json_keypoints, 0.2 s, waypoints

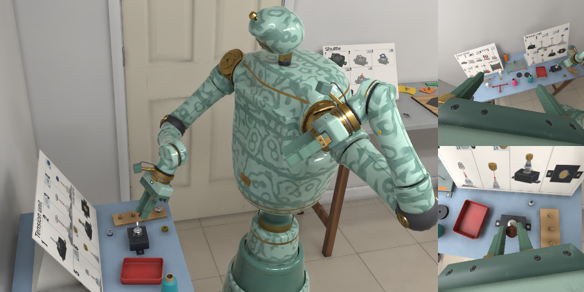R 472 -77 114, 50 0 -86, 5 -100 3, 24. L 321 393 540, 77 -26 -58, -53 -77 -36, 110. Base. Camera 923 1074 1075, -46 -73 -50, -86 50 5
{"right": {"points": [411.9, -76.9, 217.7, 471.2, -55.4, 113.3, 473.4, -99.2, 114.8]}, "left": {"points": [228.5, 423.8, 609.2, 286.5, 342.9, 515.9, 355.6, 442.3, 563.2]}, "base": [0.0, 0.0, 0.000]}

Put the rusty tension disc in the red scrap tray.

{"right": {"points": [406.1, -80.8, 214.0, 464.4, -58.3, 109.6, 466.5, -98.3, 109.8]}, "left": {"points": [228.7, 423.8, 609.2, 286.8, 343.0, 515.8, 355.8, 442.5, 563.1]}}
